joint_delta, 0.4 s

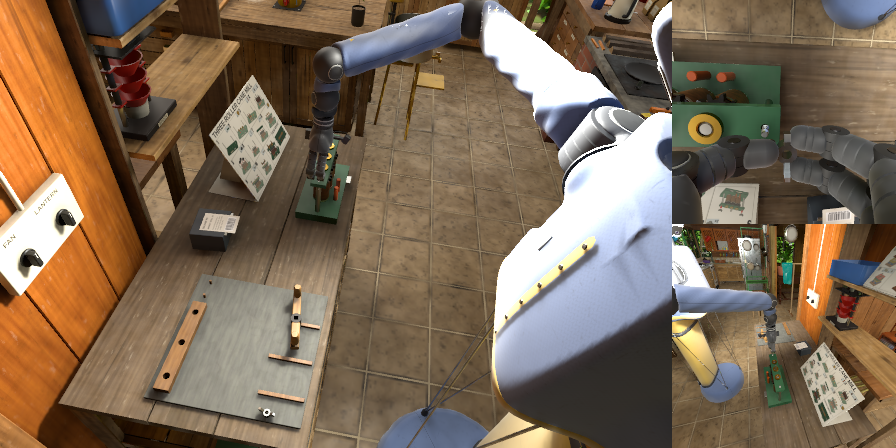R joints 99 61 -112 104 -72 3 35, 714 -454 221, 1 7 -100, -12 99 7, 7, tips 0 -16 158, 15 13 159, -15 15 160. Torso joints 900. Base. Camera 396 560 1116, 16 -67 -73, -95 -31 7

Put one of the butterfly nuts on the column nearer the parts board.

R490509495484506495480493t500504498i500497499m500497499 T499 B500500500
